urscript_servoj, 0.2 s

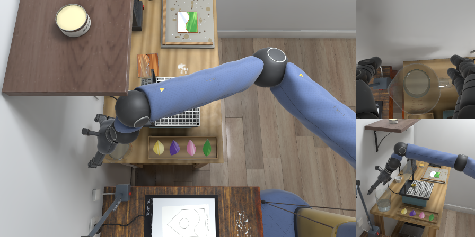R joints 80 53 -65 84 -75 -25 -150, 998 -471 1050, 56 -1 -83, -11 -99 -6, 141, tips 0 -83 177, 15 81 178, -15 81 178. Torso joints 691. Camera 710 -337 1900, 0 -25 -97, -100 0 0
servoj([1.3885, 0.9246, -1.1360, 1.4731, -1.3019, -0.4291, -2.6234])
rq_move(18)
set_thumb([0.000, -0.083, 0.177])
set_index([0.015, 0.081, 0.178])
set_middle([-0.015, 0.081, 0.178])
set_torso([0.691])

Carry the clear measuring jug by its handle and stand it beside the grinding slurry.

servoj([1.3910, 0.9238, -1.1705, 1.4695, -1.2696, -0.4237, -2.6242])
rq_move(17)
set_thumb([0.000, -0.083, 0.176])
set_index([0.015, 0.082, 0.178])
set_middle([-0.015, 0.082, 0.178])
set_torso([0.694])
